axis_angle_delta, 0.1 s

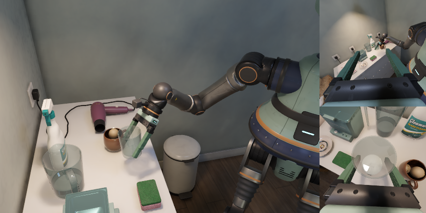R 414 -516 112, 62 -20 -75, -40 -91 -9, 75. L 326 69 426, 15 -98 -14, -98 -12 -16, 80. Camera 963 -95 729, -74 -41 -54, -50 86 3

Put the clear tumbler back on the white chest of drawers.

right position: 0.3 0.5 -2.8; rotation: -0.67 -0.08 0.74 7.5; gripper: 6.4
left position: 0.0 0.0 0.0
